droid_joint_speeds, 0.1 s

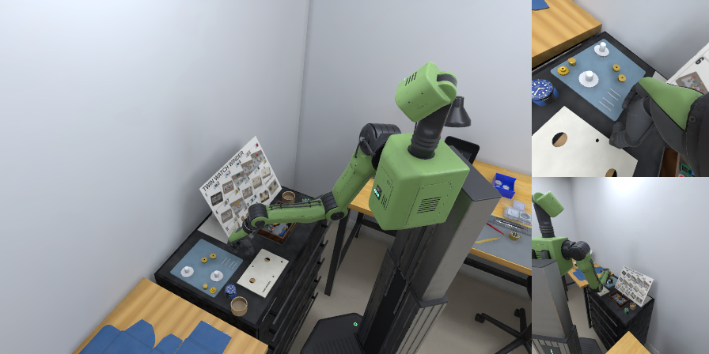R joints 10 9 87 -75 36, 503 -232 933, -16 22 -96, 80 -54 -25, 19, tips 17 23 106, 17 71 108, 6 43 74, -10 40 66. Torso joints 926. Base. Camera 629 695 2147, -17 -74 -66, -98 21 2

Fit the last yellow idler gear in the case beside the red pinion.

[0.24, -0.20, -0.36, 0.35, -0.64, 0.80, 0.000, 0.000, 0.000, 0.000, 0.000, 0.000, 0.000, 0.000, 0.000, 0.000, 0.000, 0.000, 0.000, 0.000, 0.000, 0.00]
